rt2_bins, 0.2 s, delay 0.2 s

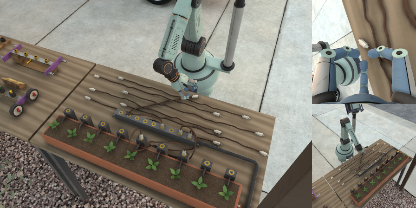R 266 95 896, -32 47 -82, 46 -68 -57, 22, tips 0 -19 133, 16 9 133, -17 10 132. Base. Camera 1166 354 1908, -57 -30 -77, -42 90 -3

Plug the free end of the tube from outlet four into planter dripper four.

0 125 136 117 128 128 134 216 128 128 128 128 128 128 128 128 128 128 128 128
